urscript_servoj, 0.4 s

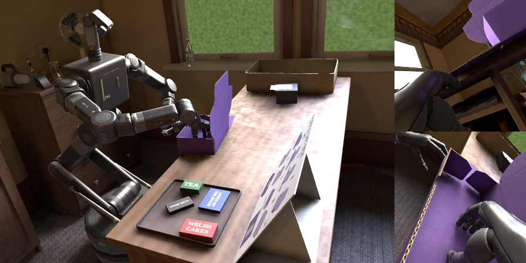R joints 82 25 -74 67 99 -65 -48, 590 -63 798, 1 0 -100, 14 99 1, 47, tips 15 16 124, 21 78 126, 4 78 125, -12 78 122, -28 80 109. L joints 26 49 -77 107 -75 -78 126, 462 221 705, 88 1 -48, -47 -16 -87, 89, tips 15 5 124, 21 -98 125, 4 -99 125, -12 -99 121, -28 -98 106. Torso joints 194. Base. Camera 1155 -1166 1446, -42 80 -43, 90 41 -12
servoj([1.4248, 0.4448, -1.2830, 1.1769, 1.7307, -1.1417, -0.8413]) # right
rq_move(130) # right
set_thumb([0.015, 0.016, 0.124]) # right
set_index([0.021, 0.078, 0.126]) # right
set_middle([0.004, 0.078, 0.125]) # right
set_ring([-0.012, 0.078, 0.122]) # right
set_little([-0.028, 0.080, 0.109]) # right
servoj([0.4612, 0.8563, -1.3519, 1.8645, -1.3007, -1.3610, 2.1931]) # left
rq_move(19) # left
set_thumb([0.015, 0.005, 0.124]) # left
set_index([0.021, -0.098, 0.125]) # left
set_middle([0.004, -0.099, 0.125]) # left
set_ring([-0.012, -0.099, 0.121]) # left
set_little([-0.028, -0.098, 0.106]) # left
set_torso([0.194])
set_base([0.000, 0.000, 0.0000])

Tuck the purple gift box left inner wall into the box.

servoj([1.4067, 0.4413, -1.2894, 1.1683, 1.7275, -1.1330, -0.8586]) # right
rq_move(141) # right
set_thumb([0.014, 0.021, 0.124]) # right
set_index([0.021, 0.080, 0.126]) # right
servoj([0.4954, 0.9165, -1.3110, 1.9573, -1.2176, -1.2895, 2.1641]) # left
set_thumb([0.016, 0.005, 0.124]) # left
set_ring([-0.012, -0.098, 0.121]) # left
set_little([-0.028, -0.099, 0.105]) # left
